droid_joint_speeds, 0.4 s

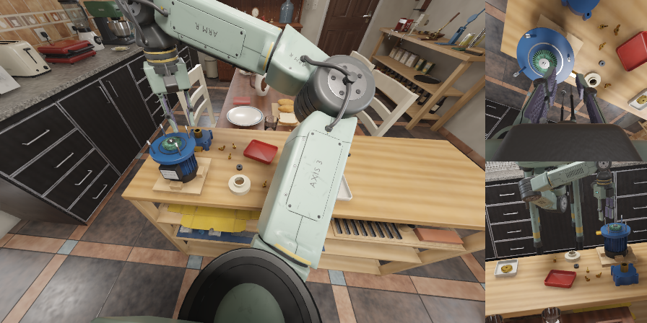R joints 28 119 -68 95 -57 106 -130, 614 211 234, -1 0 -100, 47 -88 0, 34. Torso joints 600. Base. Head 5 47. Camera 236 7 489, 68 6 -73, 9 -100 0

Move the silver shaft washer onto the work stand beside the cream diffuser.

[-0.31, -0.07, -0.03, -0.07, -0.10, 0.03, 0.21, 0.71, 0.003, 0.000, 0.000, 0.000, 0.00, 0.00]
